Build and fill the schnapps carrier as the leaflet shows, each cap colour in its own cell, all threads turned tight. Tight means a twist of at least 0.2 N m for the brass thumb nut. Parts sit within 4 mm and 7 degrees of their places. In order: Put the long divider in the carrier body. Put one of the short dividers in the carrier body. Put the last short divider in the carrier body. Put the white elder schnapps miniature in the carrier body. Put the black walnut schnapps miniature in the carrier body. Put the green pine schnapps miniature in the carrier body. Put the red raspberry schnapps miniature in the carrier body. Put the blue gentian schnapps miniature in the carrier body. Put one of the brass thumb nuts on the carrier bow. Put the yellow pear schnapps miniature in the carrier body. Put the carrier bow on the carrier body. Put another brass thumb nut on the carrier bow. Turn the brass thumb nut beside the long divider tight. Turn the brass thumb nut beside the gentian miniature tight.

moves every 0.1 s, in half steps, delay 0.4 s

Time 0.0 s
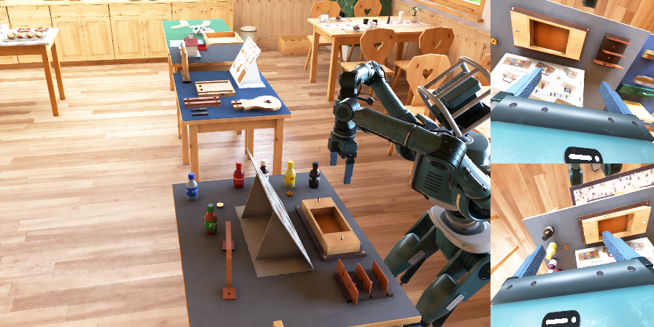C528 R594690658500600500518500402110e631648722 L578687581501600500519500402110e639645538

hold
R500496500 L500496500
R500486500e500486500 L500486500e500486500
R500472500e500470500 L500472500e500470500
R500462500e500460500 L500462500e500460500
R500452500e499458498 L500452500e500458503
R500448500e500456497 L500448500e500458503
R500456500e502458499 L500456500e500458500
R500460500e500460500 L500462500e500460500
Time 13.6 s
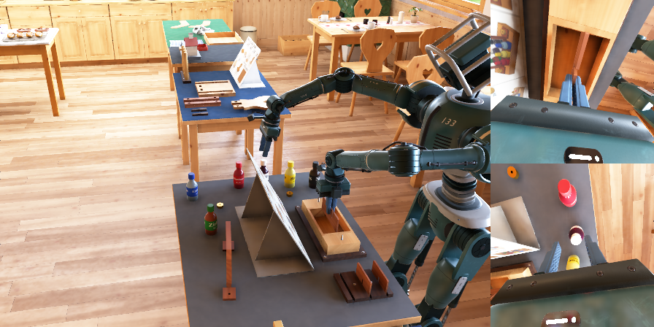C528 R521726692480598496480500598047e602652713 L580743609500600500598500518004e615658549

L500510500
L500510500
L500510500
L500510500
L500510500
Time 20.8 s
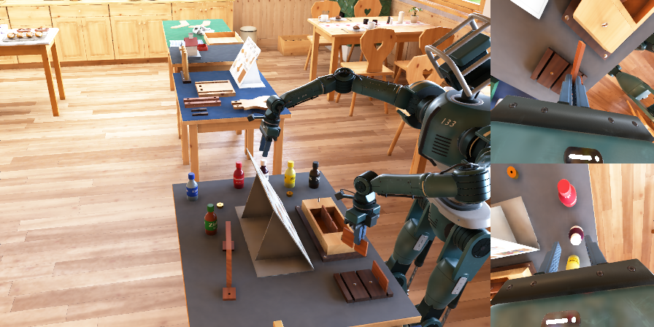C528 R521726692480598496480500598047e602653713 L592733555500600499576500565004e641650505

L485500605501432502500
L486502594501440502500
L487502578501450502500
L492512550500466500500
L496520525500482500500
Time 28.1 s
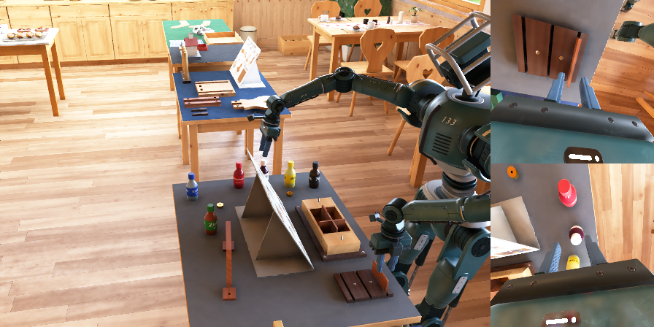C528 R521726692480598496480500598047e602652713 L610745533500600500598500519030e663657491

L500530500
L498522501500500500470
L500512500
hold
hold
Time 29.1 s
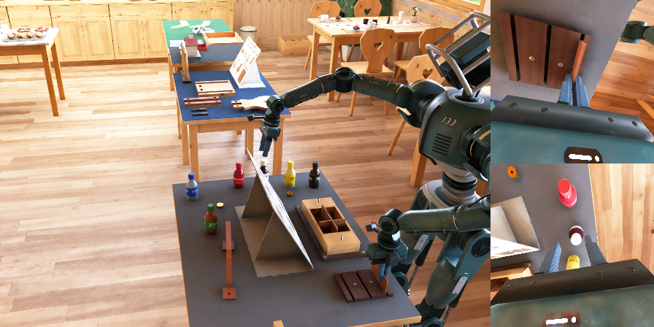C528 R521726692480598496480500598047e602652713 L609754534500600500598500519004e660662492

L493418515500492500500
L489404533500482500500
L479428567500464500500e460468519
L467466601500444500500e417478543
L460490618500436500500e399488561
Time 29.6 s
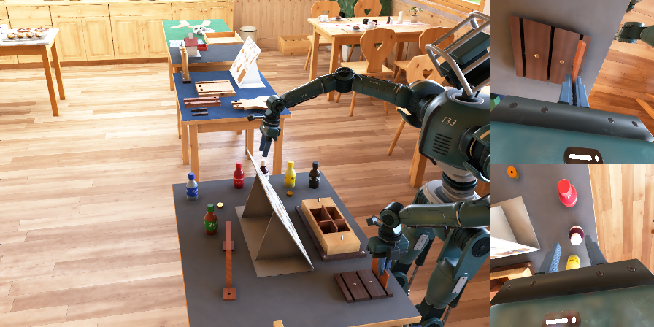C528 R521726692480598496480500598047e602652713 L609746534500600500598500520004e662660491

L460498623500434500500e398496574
L462498621500432500500e405500581
L461500620501432502500e415504587
L461502620501432502500e424504592
L459500621501432502500
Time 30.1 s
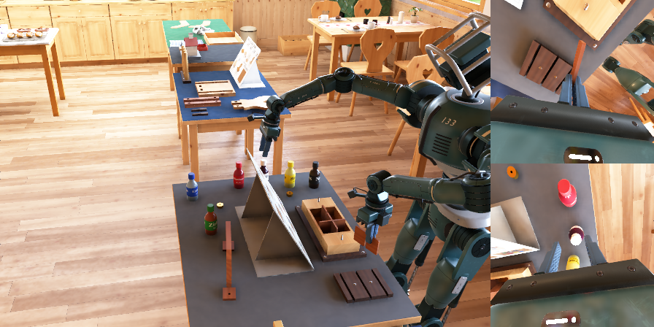C528 R521726692480598496480500598047e602652713 L602733554500600500583500555004e648654499

L459500621501432502500
L461500617501434502500
L466502606501440502500
L470502591501450502500
L479512560501466502500
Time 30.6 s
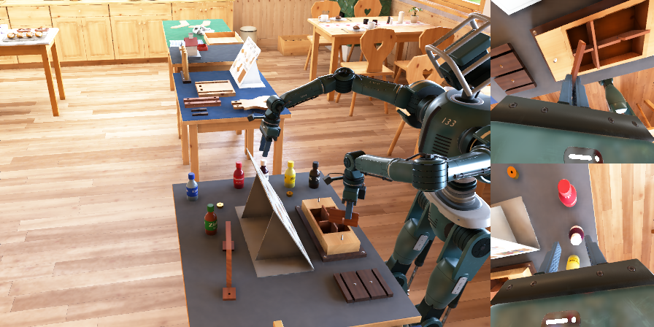C528 R521726692480598496480500598047e602653713 L591733592501600500527500596004e624655524

L490520530500482500500
L494514509
L498504501501498502500
hold
hold
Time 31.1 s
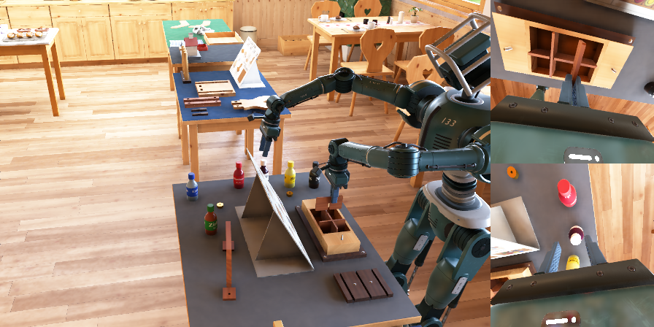C528 R521726692480598496480500598047e602653713 L583735616501600500482500598004e615659549

L499502498
L499504498
L502508499499502498500
L502510499
L500512500
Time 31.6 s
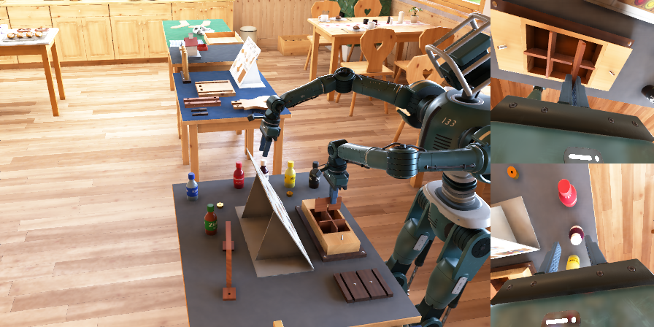C528 R521726692480598496480500598047e602653713 L583736616500600501480499598004e615660550

L499510498
L500510500
L500510500
L500510500
L500510500
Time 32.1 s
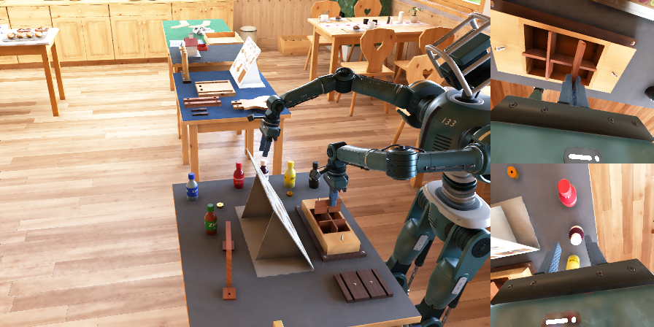C528 R521726692480598496480500598047e602653713 L583739616501600500481500598004e615661551

L500512500
L500512500
L500510500
L500510500
L500510500
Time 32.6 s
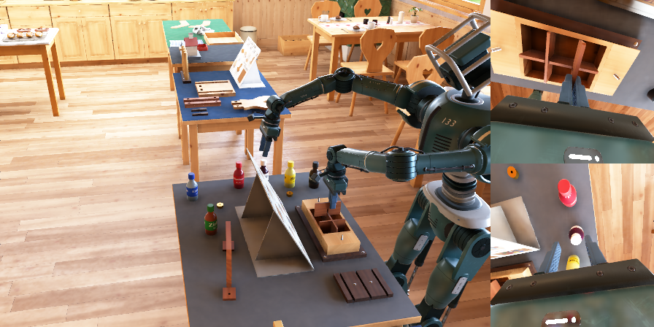C528 R521726692480598496480500598047e602653713 L583741616501600500481500598004e615663551

L500512500
L500512500
L500510500
L500510500
L500512500
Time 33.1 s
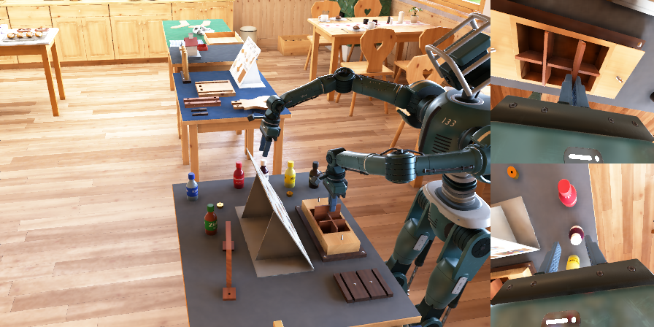C528 R521726692480598496480500598047e602653713 L583745616501600500481500598004e615665552

L500510500
L500510500
L500510500
L500510500
L500512500
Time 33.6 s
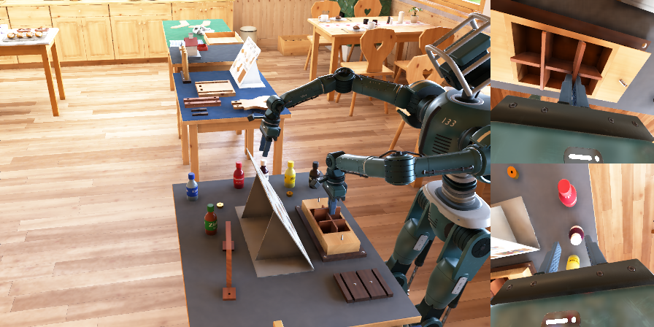C528 R521726692480598496480500598047e602653713 L583748616501600500481500598004e615666552

L500512500
L500510500
L500510500
L500510500
L500512500
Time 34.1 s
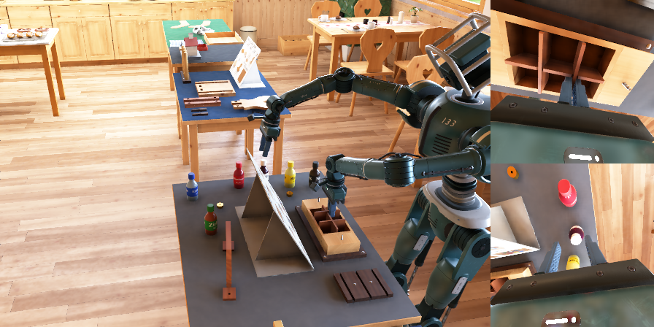C528 R521726692480598496480500598047e602653713 L583751616501600500481500598004e615668553

L500500500
hold
hold
hold
hold
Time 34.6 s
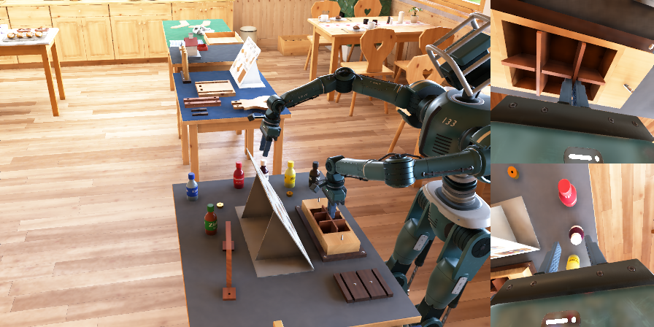C528 R521726692480598496480500598047e602653713 L583752616501600500481500598004e615669553

hold
L499500498500500500518
hold
L500500500
hold
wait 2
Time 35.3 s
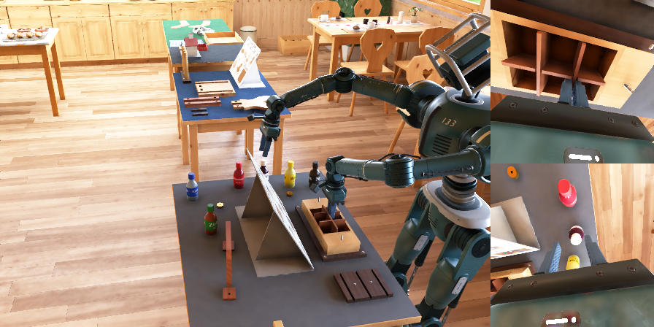C528 R521726692480598496480500598047e602653713 L583752616501600500481500598004e615669553

hold
hold
L502494499
L502472496500502500500
L505450486500508500500
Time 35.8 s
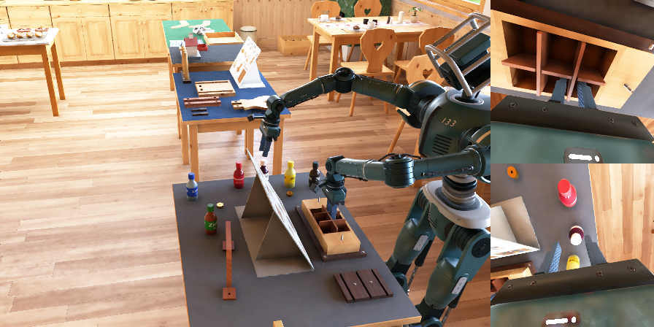C528 R521726692480598496480500598047e602653713 L583752616501600500481500598022e615669553

L519434462500524500500
L532432432500540500500
L543444410500550500500
L549458400499558498500
L551462396499562498500
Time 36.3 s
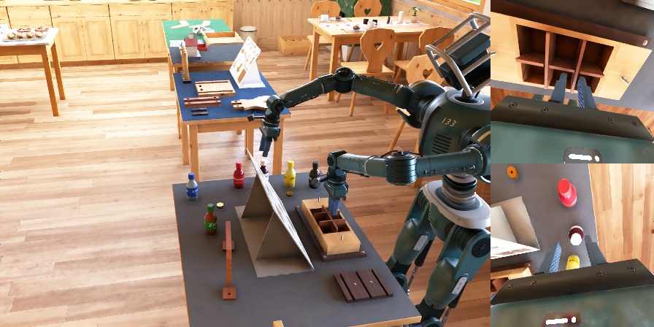C528 R521726692480598496480500598047e602653713 L584746615500600500484500599022e615665550

L553464395499562498500
L553464395499562498500
L551464396499562498500e582474409
L550464395499562498500
L553464395500560497500
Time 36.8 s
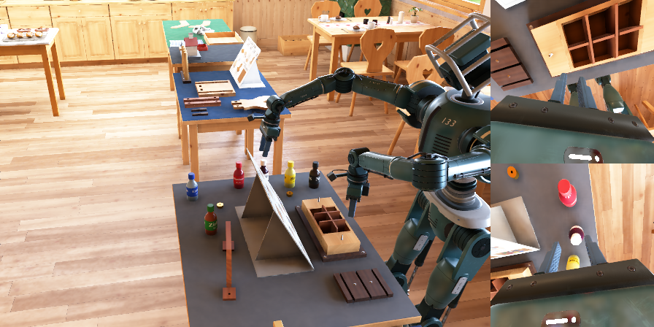C528 R521726692480598496480500598047e602653713 L596730588499600500537500593022e624654524

L553464395500560497500
L548464399500560500500
L541468411500554500500
L536476427499544498500
L525490450499530498500
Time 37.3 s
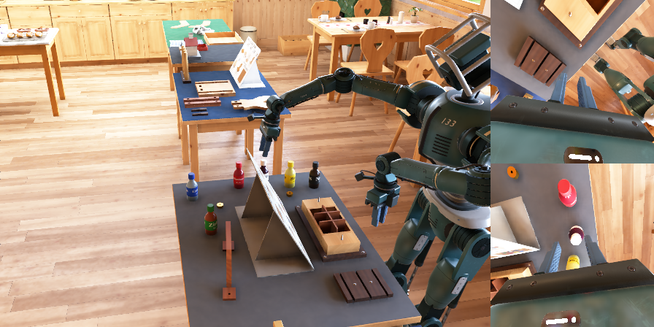C528 R521726692480598496480500598047e602653713 L610720559499600500582500558022e649649499

L515500469499516498500e531504492
L505502486499508498500e510498497
Le500498500
hold
hold
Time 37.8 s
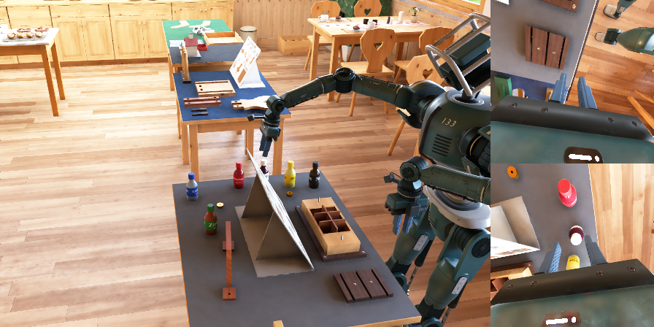C528 R521726692480598496480500598047e602653713 L619714539499600501598501521022e674652488

R501518502
R502536503
R501544504
R500542503
R501538502
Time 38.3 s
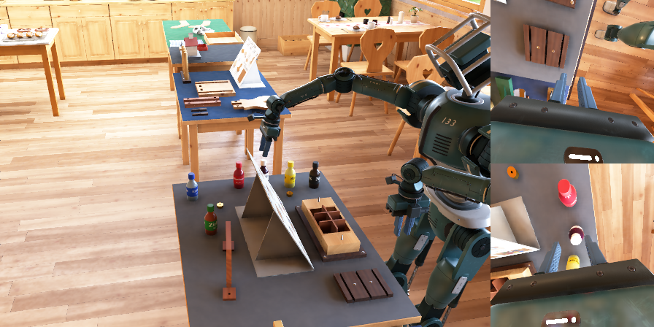C528 R521726692480598496480500598047e602652713 L620714538500600500598500519022e676652487

R502530499500500500460
R500516500500500500460
R500504500500500500460
R500500500500500500465
R500500500
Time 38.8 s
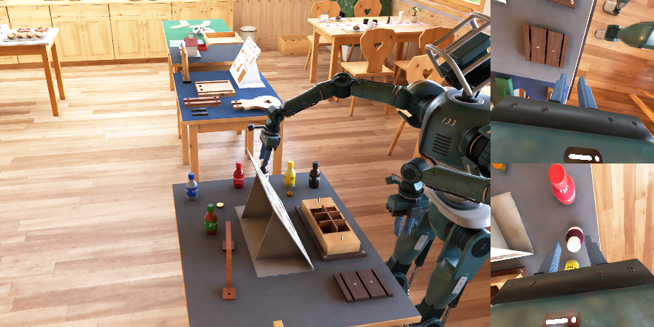C528 R522738692480598496480500598047e601658713 L620714538500600500598500519022e676652487

hold
R500496500
R504478495
R512456482500498500500
R532450449500490500500
R549454418500484500500
